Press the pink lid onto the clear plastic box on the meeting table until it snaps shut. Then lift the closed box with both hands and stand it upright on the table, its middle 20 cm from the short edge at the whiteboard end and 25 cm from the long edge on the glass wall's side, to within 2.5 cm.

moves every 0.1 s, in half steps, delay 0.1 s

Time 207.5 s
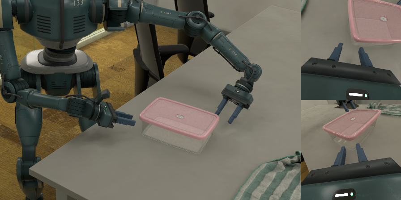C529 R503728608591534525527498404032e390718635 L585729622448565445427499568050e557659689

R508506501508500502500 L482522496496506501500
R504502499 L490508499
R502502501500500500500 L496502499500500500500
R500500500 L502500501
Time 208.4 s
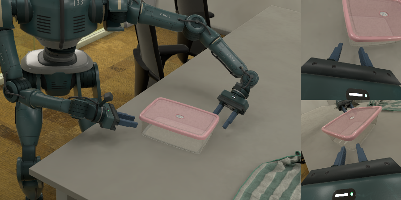C529 R505729608590534526527500404032e393717635 L582730622447564445428500569050e557660689

R528504503e515488486 L475498498
R529502501e516486484 L472496497
R523502501 L475498498
R518500502 L483500501
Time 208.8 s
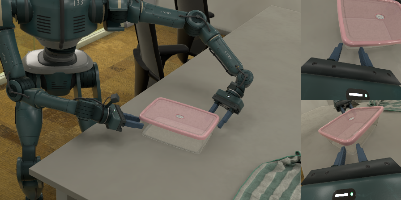C529 R511729609590534526527500404032e396715633 L577730621447564445428500569050e557658694

L490500499
R506496502500500500497 L490498497
R506492502 L490492497499504502500
R505484504 L490486497
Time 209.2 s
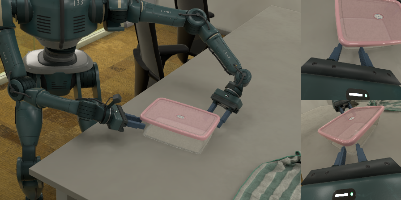C529 R511729608590535526527500404030e397714632 L577729621448565445427500569051e557657696

R505476504 L489478496
R506472502 L490472497
R507470504 L490472497
R507472504 L490474497
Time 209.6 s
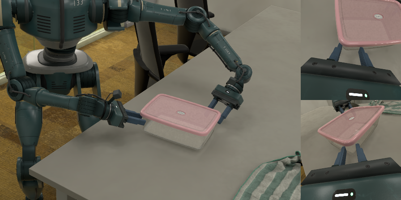C529 R511724608590535526527500404030e397714631 L577724621448565445427500569051e557655699

R505476504 L490480497
R506484502 L490486497
L490492497
hold
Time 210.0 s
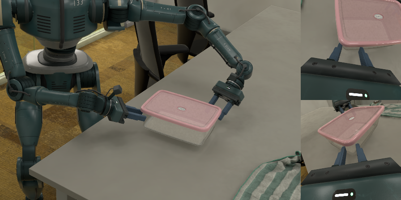C529 R511721608590535526527500404030e397713630 L577721621448565445427500569051e557654700

R505496504
hold
hold
R502494501 L487494494
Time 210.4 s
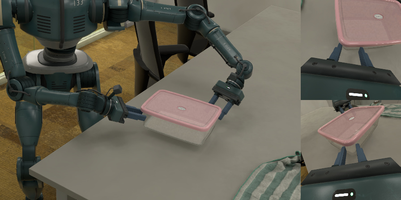C529 R511721608590535526527500404030e397713630 L577721621448565445427500569051e557654700

R497488495 L483490488
R490480484 L476482477
R481474475 L471476467
R470472463501502498500 L458472455499504502500
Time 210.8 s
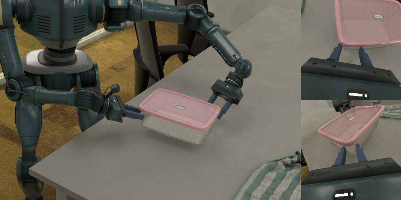C529 R508717605590535525527500404030e395712627 L574717617448565445428500569051e557653700

R461472452 L449474443
R453478445500502500500 L441478435499506502500
R450482440e476492477 L438484431
R449490437 L437488429
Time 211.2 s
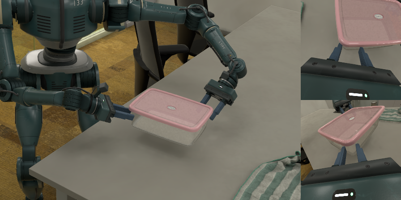C529 R497712592591535524526500403030e389711622 L564713604447565445428500570051e557653696

R447494436501502498500 L435494428499504502500e501494452
R447500436 L433500428499506502500
R447506436500502500500 L435504428
R450508435498504499500 L434510430
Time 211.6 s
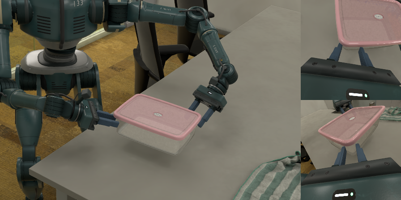C529 R485712578591534524525500403030e382709616 L551713589446565446429500571051e557653685

R449514437 L436514431499506502500
R451520438 L436520431
R453526438500502500500 L438526433
R455532445 L440532438499504502500
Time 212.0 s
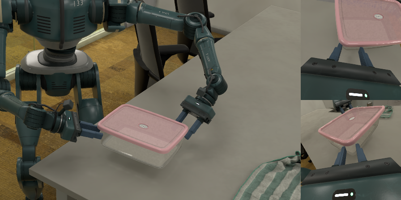C529 R472718562591534522523500403030e378705612 L538718572445565447430500572051e554655672

R461536452 L446538447
R474536464500502500500 L459540459
R485534476 L469536473499504502500
R494530487 L478530484
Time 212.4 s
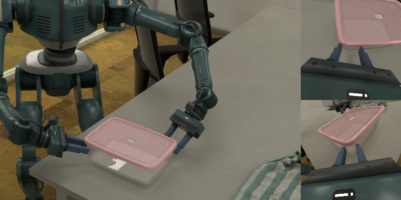C529 R466725555591535521523500403030e378702609 L532725565445564447431500572051e550660662

R501526496 L485528493
R506520502 L490522499
R506516502 L490516499
hold
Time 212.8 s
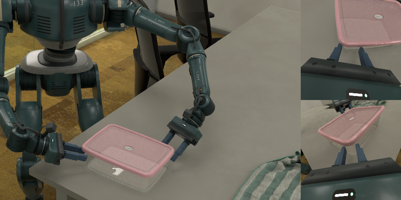C529 R465730555591534521523500403030e379702609 L532730564445564447431501572051e548663660

L489506501
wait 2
R497500501 L499506502
R485500501500502500514 L510504501502504501509
R468498500e480510510 L529500501
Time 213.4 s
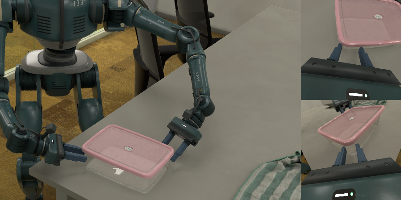C529 R464730555592534521522500403029e378703609 L532730564444564447432501573050e548664659

R456492498500500500524e474508508 L542490501502500501519
R453472495 L542470507
R458448495500500500519 L535444509500500500511
R463430496 L530424512
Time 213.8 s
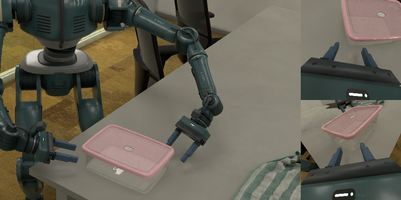C529 R454723554592535520522500402066e371704610 L541723565444564448432500573079e549661660

R467426498500498500518 L523420512500500500511
R474432496 L520426511
R478444495501500498518 L516438509500502500512e508466513
R486462498 L511458506
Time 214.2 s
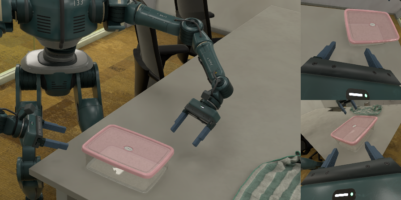C529 R449710553592535521522500402088e365702608 L546709568444564448432500573094e552653665

R490478499500500500517 L506474502500500500511
R496490499 L504490501
R500496500
L500500500
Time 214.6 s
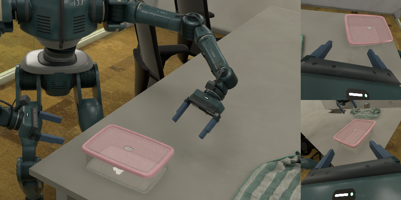C529 R447706553592534520522500402110e364701607 L547704568444564448432500573110e552652665

hold
hold
hold
hold
